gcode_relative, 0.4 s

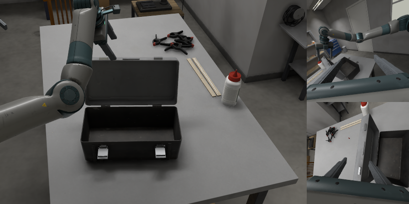R 874 -290 388, 49 -4 -87, -77 -49 -41, 88. L 575 38 483, -12 -95 -30, -98 16 -12, 128. Camera -80 -980 1110, 67 35 -65, 49 -87 4

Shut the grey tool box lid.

T1 G91 G1 X18.6 Y6.3 Z-50.0 A0.0 B0.2 C0.1 S88.0
T2 G91 G1 X0.4 Y0.1 Z-0.1
